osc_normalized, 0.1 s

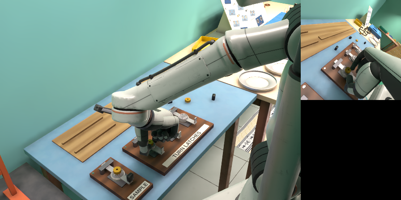R 378 190 44, 0 0 -100, 57 -82 1, 9, tips 25 45 154, 25 90 157, 9 62 105, -14 57 94, -30 55 85. Base. Camera -288 490 736, 75 -34 -57, -44 -90 -4

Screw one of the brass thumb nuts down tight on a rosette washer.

[0.032, -0.051, 0.000, 0.000, 0.000, 0.000, 0.88, 0.000, 0.000, 0.000, 0.000, 0.000, 0.000, 0.000, 0.000, 0.000, 0.000, 0.000, 0.000, 0.000, 0.000, 0.000, 0.000, 0.000, 0.000]
